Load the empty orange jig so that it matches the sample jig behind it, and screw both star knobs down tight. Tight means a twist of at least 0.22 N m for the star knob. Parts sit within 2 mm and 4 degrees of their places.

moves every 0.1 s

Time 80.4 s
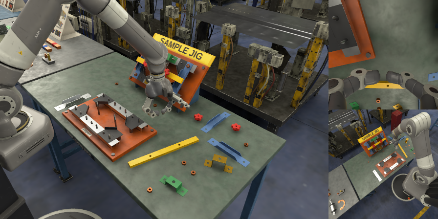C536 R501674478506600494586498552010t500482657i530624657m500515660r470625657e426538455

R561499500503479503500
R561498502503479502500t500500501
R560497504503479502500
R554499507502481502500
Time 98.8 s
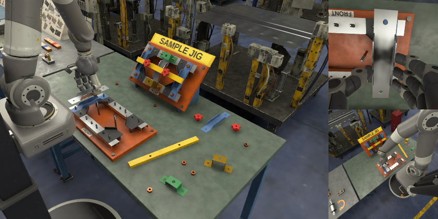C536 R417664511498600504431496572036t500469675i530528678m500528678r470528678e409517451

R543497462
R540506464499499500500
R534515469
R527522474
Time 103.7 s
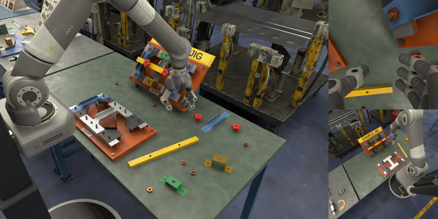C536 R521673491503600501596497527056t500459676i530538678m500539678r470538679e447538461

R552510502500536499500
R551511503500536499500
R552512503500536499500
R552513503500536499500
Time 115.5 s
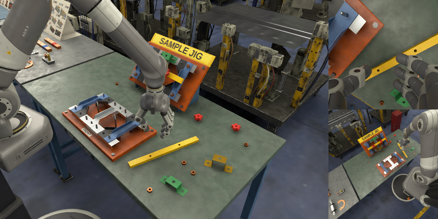C536 R493671450500600500600500491045t500464676i530533678m500533678r470533678e424531442

Rt500492503i500512503m500509502r500513503
Rt500475506i500538503m500527505r500538503
Rt500455503i500573489m500544502r500573489
Rt500452497i500567483m500544497r500567483
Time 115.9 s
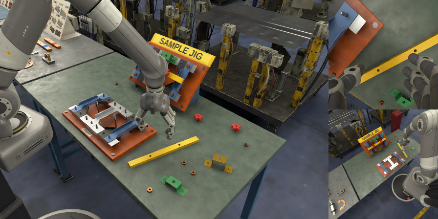C536 R493671450500600500600500491094t500442681i530574681m500560683r470573681e424531442

Rt500468496i500543482m500531495r500544482
Ri500518489r500518489
Rt500490496i500512491r500513490
Rt500495498i500509493
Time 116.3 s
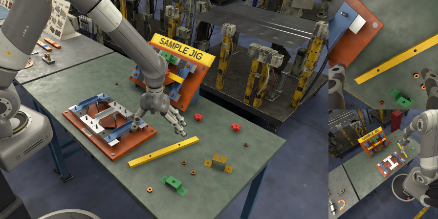C536 R493671450500600500600500491152t500410677i530618662m500590679r470619662e424531442

R501500500500499500500t500501499i500506495m500496500
R510501496500493500500t500511500m500488500
R522502491500486500500
R536504486500478500500t500510499m500491499
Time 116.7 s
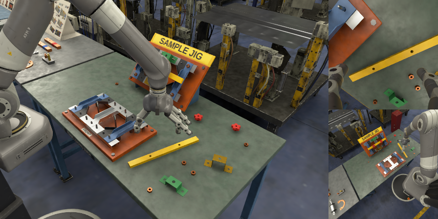C536 R497671448500600500600500502139t500417677i530624657m500579679r470624657e427533441

R546505482500472500500t500508499m500490499
R551506480500469500500t500507499m500490499
R553507479501469500500t500506500m500489500
R553508479501469500500t500507500m500488500
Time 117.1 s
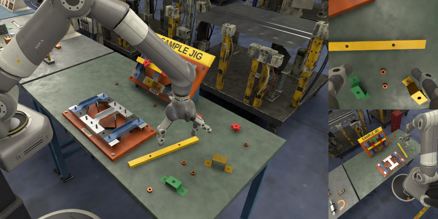C536 R519674440499600500589501546118t500426676i530624657m500567678r470624657e442544434

R553508479500470500500t500507500m500487500
R553508479500471499500t500508500m500488500
R552508479500472499500t500509499m500488500
R548508480500474499500t500509500m500488495
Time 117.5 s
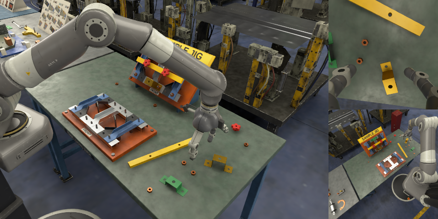C536 R542677431498600499559502580094t500434676i530624657m500552678r470624657e457561425

R542509483500477499500t500509500m500488490
R530510489500484498500t500510500m500487483
R518510494500491498500t500510500m500496493
R507505498500496499500t500510500m500497493
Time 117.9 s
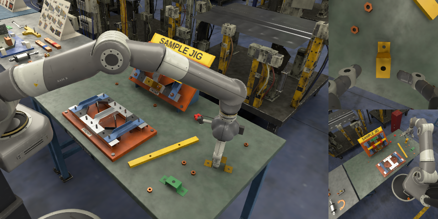C536 R556682426499600499537501593068t500445676i530624657m500536664r470624657e465576421

Rt500511493
R500499500t500512488
R500500500t500511484
Rt500509493i500499501m500496498r500499501
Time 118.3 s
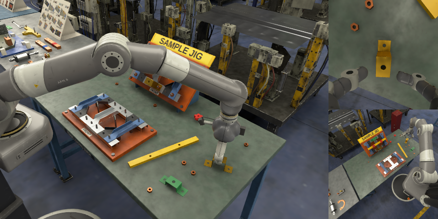C536 R557682426499600499536501593052t500460665i530624657m500535660r470624657e465577421

Rt500507503i500495505m500488496r500495504
Rt500498501i500501500m500501500r500500499
R500500500t500499495m500503501r500502498
R500506501t500498494m500506502
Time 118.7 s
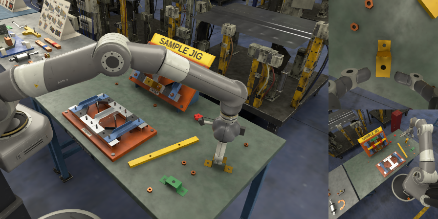C536 R557682426500600499536501593045t500464662i530624658m500532659r470623658e465577421

R500513501m500503501
R500514501t500499499
R500511500
R500507500
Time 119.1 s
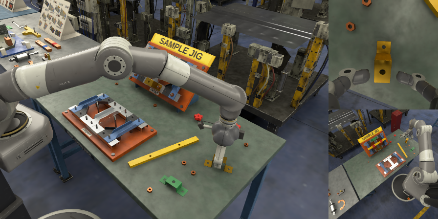C536 R557687426499600499536501593048t500463658i530624658m500534660r470625656e466580421

R500505500t500504500m500496500
Rm500495500
Rm500495500
Rt500505499m500495500
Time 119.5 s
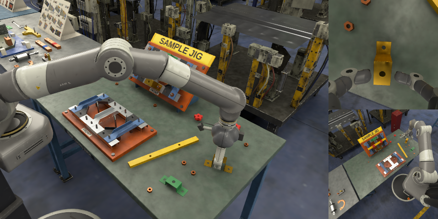C536 R557689426500600499536501593040t500466658i530624658m500530660r470625656e466581421

Rt500506499m500495500
Rm500495500
Rt500504500m500495500
Rt500503500m500495500
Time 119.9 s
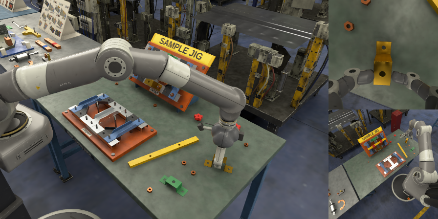C536 R557689426500600499536501593029t500472658i530624658m500524660r470625656e466581421

Rt500503500m500495500
Rt500503500m500501500
Rt500501499m500495498r500499501
Ri500499501r500496504
Rt500502499i500498502m500494498r500494505
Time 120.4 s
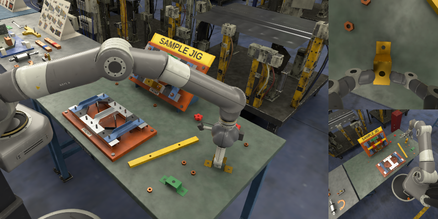C536 R557689426500600499536501593025t500473658i530623658m500521660r470623658e466581421

Ri500497502
hold
R500496500t500503498i500498501r500498502
R499492500i500496503r500498502
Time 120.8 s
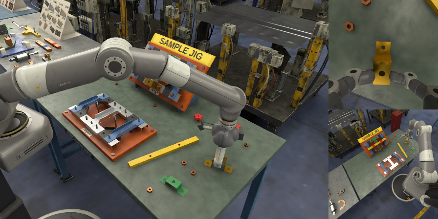C536 R557688426500600499536501593025t500473658i530620661m500521660r470619662e466581421

R496486501
R490481503
R477479508501502500500
R463479513501503500500
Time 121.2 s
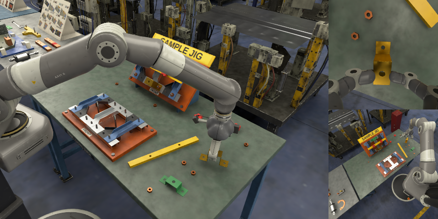C536 R550680429500600500538500593024t500473658i530617663m500521660r470617663e462570421

R452480516500503500500
R446483518499503501500
R444486519499503501500
R443487519500504501500
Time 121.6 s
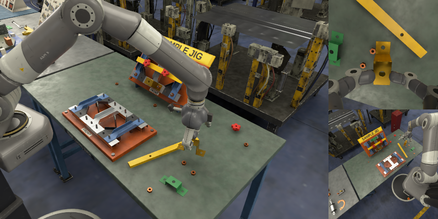C536 R526673436501600499542500591024t500473658i530616663m500521660r470617663e448548425

R443488519500504501500
R443488519500504501500
R444489519500504501500
R443489519500504502500
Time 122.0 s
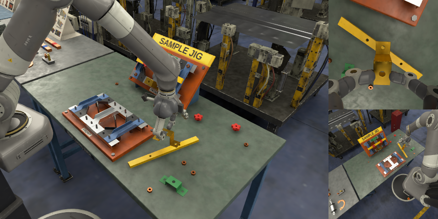C536 R501668444501600499548500588024t500473658i530616663m500521660r470617663e432533428

R443489519500504502500
R444490519500504501500
R444491519500504501500
R443491520500505501500
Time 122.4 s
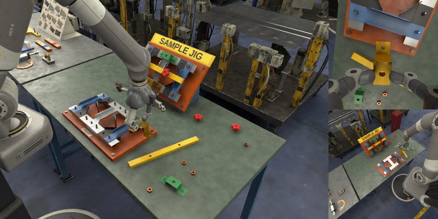C536 R476664451501600500554500584024t500473657i530616663m500521660r470617663e415523429

R444492520500505501500
R444494521500505501500
R444496523500506502500
R445498524500506502500
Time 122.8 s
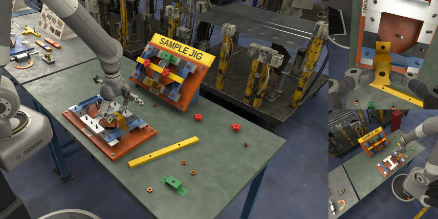C536 R451662461500600500561500579024t500473657i530616663m500521660r470617663e399517428

R446501526500506501500
R447504527500507501500
R450506527500507501500
R456508525500506501500
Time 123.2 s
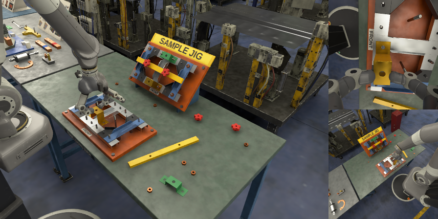C536 R428664472500600499569501573024t500473657i530616663m500521660r470617664e390515428

R467511519500504501500
R480511512501503501500
R492507505
R498502501
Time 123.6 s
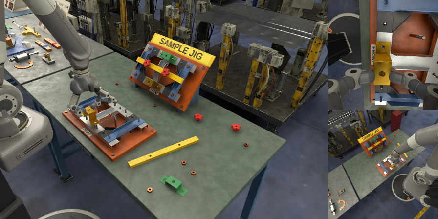C536 R420668476500600499571501570024t500473657i530616663m500521660r470617664e390515432

hold
hold
R502504501501500499500
R502509501
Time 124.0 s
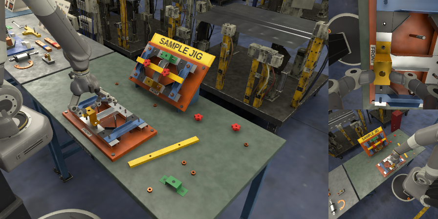C536 R420669476500600500571500570024t500473657i530616663m500521660r470617664e390516433

R501511501
R500511500
R500511499
R500511500
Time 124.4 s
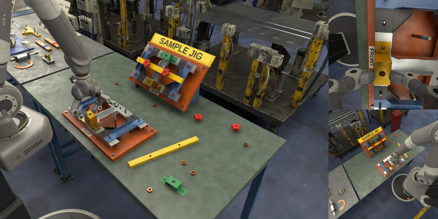C536 R420674476500600500571500570024t500474657i530616663m500520660r470617664e394517437

hold
R500501500
hold
hold
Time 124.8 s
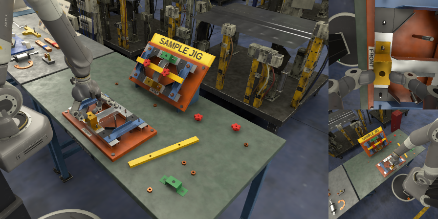C536 R420675476500600500571499570024t500474657i530616663m500520660r470617664e395518439

R500500500t500502500
Rt500501500m500499500
R500500500t500499500m500501500
Rt500498500m500503500
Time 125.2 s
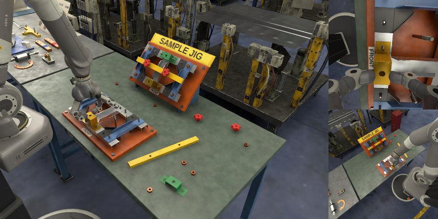C536 R420676476500600500571499570024t500473658i530616663m500521660r470617664e395518439

Rt500496500m500504500
Rt500495500m500505500
Rt500489501i500504497m500511500r500504497
Rt500492501i500506495r500505495
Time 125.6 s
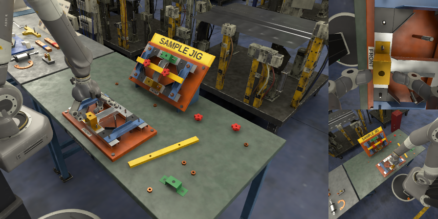C536 R420675476500600500571499570040t500466658i530618662m500529660r470620662e395518439

Rt500496500i500506495r500505495
Ri500505496r500504496
R500498500t500503500m500495500
R500489500t500504500m500495500
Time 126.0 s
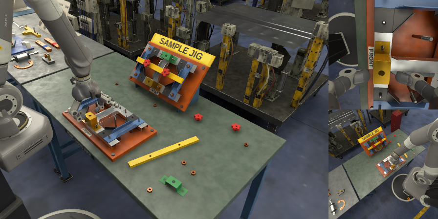C536 R420675476500600500571500570043t500465658i530625657m500531660r470620661e395518439

R501480499500501499500m500495500
R507480496500502499500t500505500m500496500
R515486492500504500500t500503499m500497499r500504496
R530495487500508500500t500507498i500496503m500490496r500501499
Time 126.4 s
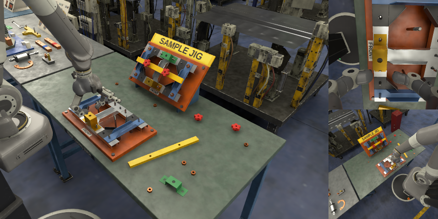C536 R425667474501600501575498567033t500469657i530624657m500526659r470620661e390515432

R542502480500511500500t500500499i500499500m500499500r500504496
R550508475501513499500t500505498i500497503m500492497r500503498
R555512473501515498500t500501501i500503498m500504502r500505496
R556512472500516499500r500505496
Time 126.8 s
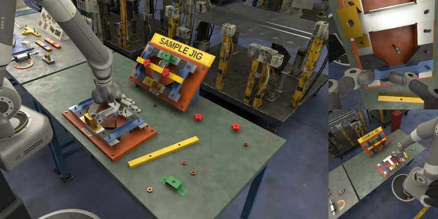C536 R448671463502600502587497549026t500473657i530624658m500522658r470622659e400518433

R556511473500515498500r500503497
R556511472500515498500
R556511472501515498500
R556511473501515498500
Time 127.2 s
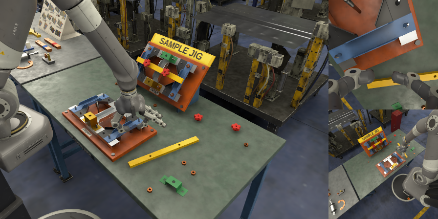C536 R473676452504600502596496528030t500472658i530625657m500525660r470624657e415524434

R556512473500515497500
R555512473500515497500
R555513474500515498500
R555514473500515498500
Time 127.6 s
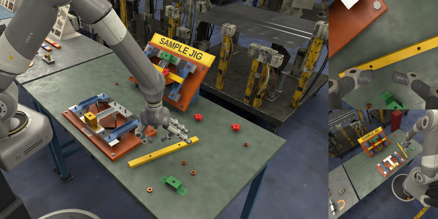C536 R498682440506600501600494505030t500472658i530625657m500525660r470624657e431534434

R555515474500514497500
R552516475500514497500
R546518478500513498500
R533519485500509498500
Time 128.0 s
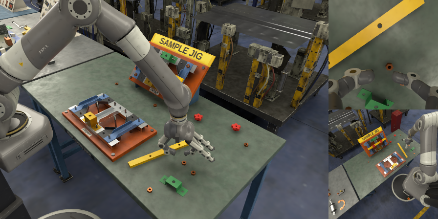C536 R520689430507600499599493485030t500472658i530625657m500526660r470624657e445547433

R519518492500504498500
R508510497500502498500
Re502501497
hold
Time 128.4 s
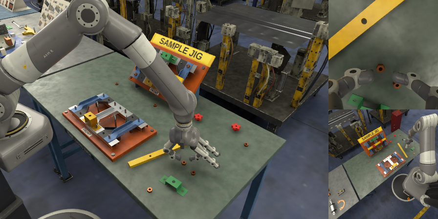C536 R523693429509600499598491482030t500472658i530625657m500526660r470624657e450552432

hold
hold
hold
R500500501
R500500501
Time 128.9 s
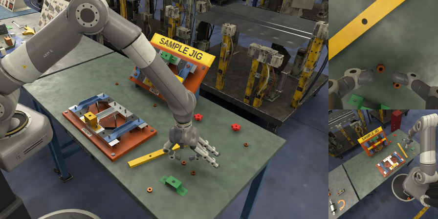C536 R523693429509600499598491482030t500472658i530625657m500526660r470624657e450552432

hold
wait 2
R499505500
R499510499499500501500
R499512499
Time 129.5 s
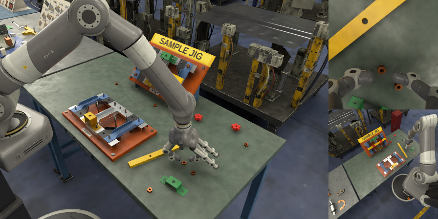C536 R523695429508600498598491482030t500472658i530625657m500526660r470624657e451553432

R500509500500500500500
R499506500
R500504500t500505500m500496500
Rt500506500m500495500
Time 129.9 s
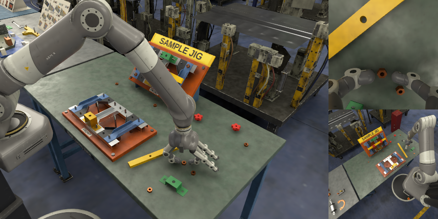C536 R523698429508600498598491482028t500473658i530625657m500525660r470624657e452555432

hold
Rt500504500m500495500
Rm500495500
Rt500503500m500495500
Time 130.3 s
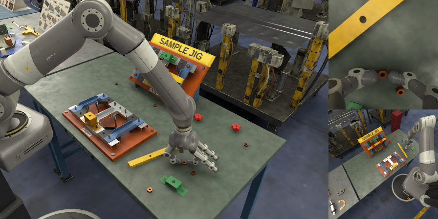C536 R523699429508600498598491482017t500479658i530625657m500518660r470624657e452555432

Rt500503500m500495500
Rt500501500m500500501
Rt500501498i500499501m500496498r500499501
Ri500497503r500494505
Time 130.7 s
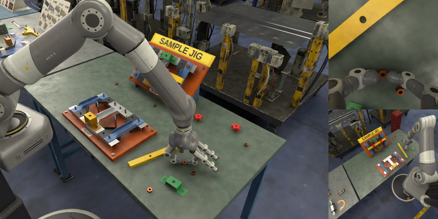C536 R523698429508600498598491482013t500480658i530624658m500516660r470624658e452555432

Rt500503498i500495504m500494497r500493506
Ri500495504r500492506
Ri500496503r500493505
R500497500t500504499i500494505m500494498r500493505
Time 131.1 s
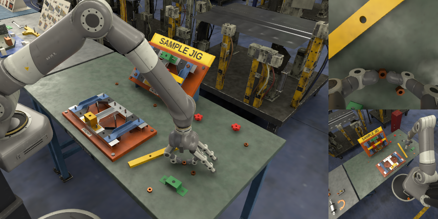C536 R523698429508600498598492482012t500480657i530618662m500516660r470614665e452555432

R500492500i500492506m500493497r500494504
R498486502t500505498m500492497r500494504
R496481505t500506498m500491496r500494504
R489478512t500506497i500496503r500494504
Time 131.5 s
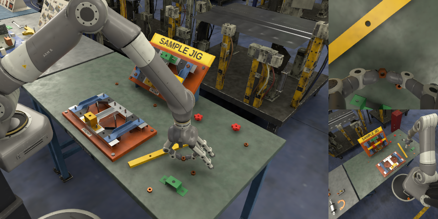C536 R521692430509600498598491482012t500480658i530611668m500515660r470607670e449551433

R481477520500501500500t500507497i500495503m500489495r500494504
R472478529500502500500i500495503m500488494r500494503
R466480536500502500500t500508496i500496502m500487493
R463483540499502500500i500495503r500496502
